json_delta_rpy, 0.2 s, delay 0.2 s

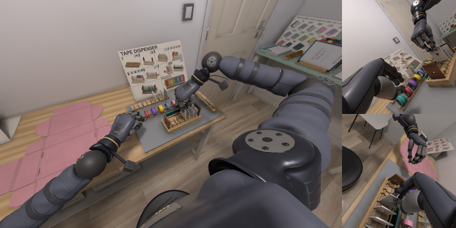R 393 -306 127, 8 -1 -100, 14 99 0, 0, tips 15 39 124, 25 52 125, 6 53 125, -10 43 56, -22 42 51. L 436 -105 119, 40 -59 -70, -41 57 -71, 5, tips 15 -36 125, 21 -57 125, 4 -57 126, -13 -58 122, -28 -59 109. Base. Head -34 49. Camera 114 -44 514, 55 -37 -75, -57 -83 0

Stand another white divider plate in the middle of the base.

{"right": {"position": {"x": -0.4, "y": 0.4, "z": -3.8}}, "left": {"grip": 0.05}}
